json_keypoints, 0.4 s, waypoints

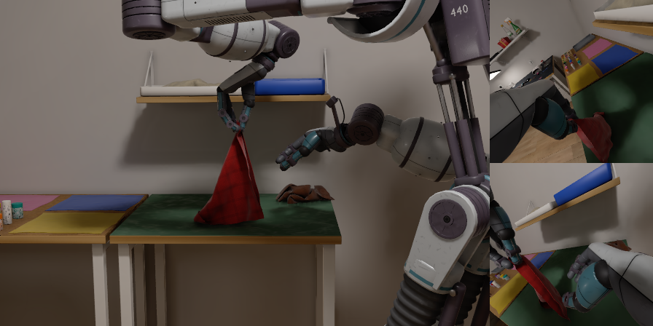R 465 -31 932, 56 60 -58, 74 -68 1, 34, tips 21 31 153, 30 86 155, 6 85 155. L 554 60 1035, -5 4 -100, -69 -72 1, 0, tips 21 -48 154, 31 -63 155, 6 -61 155. Base. Camera -784 1398 1202, 69 -71 -14, -72 -70 -1
{"right": {"points": [397.9, -102.3, 1000.8, 444.9, -12.3, 931.3, 484.5, -48.8, 931.8], "thumb": [21.2, 31.1, 153.5], "index": [29.8, 85.6, 154.7], "middle": [5.8, 85.1, 154.7]}, "left": {"points": [561.0, 55.6, 1154.4, 547.5, 53.0, 1034.8, 561.3, 67.5, 1034.6], "thumb": [21.0, -48.2, 153.7], "index": [30.9, -62.7, 155.0], "middle": [6.0, -60.7, 154.5]}, "base": [0.0, 0.0, 0.000]}

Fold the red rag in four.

{"right": {"points": [397.8, -97.5, 979.4, 454.8, -8.0, 918.7, 488.2, -41.4, 919.2], "thumb": [21.7, 37.3, 152.0], "index": [29.8, 81.8, 153.7], "middle": [5.8, 82.9, 153.7]}, "left": {"points": [561.0, 55.6, 1154.5, 547.5, 53.0, 1034.8, 561.3, 67.5, 1034.6], "thumb": [23.1, -68.0, 146.4], "index": [29.0, -48.1, 149.2], "middle": [6.6, -54.0, 151.0]}, "base": [0.0, 0.1, 0.000]}
